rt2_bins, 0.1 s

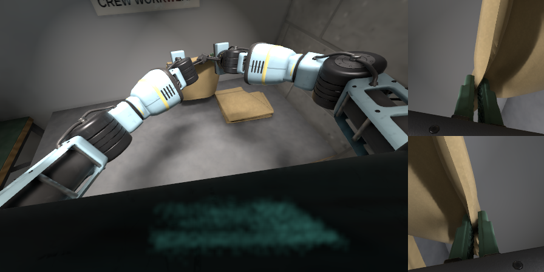R 776 -155 1086, 92 17 -35, 35 5 94, 8. L 745 16 1083, 92 16 -35, -34 -5 -94, 7. Base. Head -9 54. Camera 101 -11 1421, 58 -9 -81, -15 -99 0

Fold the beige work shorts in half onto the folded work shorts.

0 128 128 128 128 128 128 245 128 128 128 128 128 128 246 134 114 127 128 128
